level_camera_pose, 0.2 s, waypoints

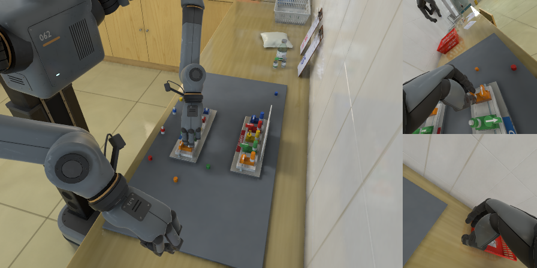R -82 504 248, 1 100 0, 93 -1 -37, 28, tips 17 24 123, 25 68 125, 6 69 124, -13 40 67. L -43 677 679, 1 100 0, 1 0 100, 5, tips 17 -36 123, 24 -56 124, 6 -58 125, -14 -43 57. Base. Camera 755, 0 69 72, 100 0 0
R479626312501600500593499463028t500500500i500500500m500500500r500500500 L489669420501600500501500600005t500500500i500500500m500500500r500500500 B500500500

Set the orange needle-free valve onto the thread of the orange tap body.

L489669420500600499545500589000t503473489i499513494m500514493
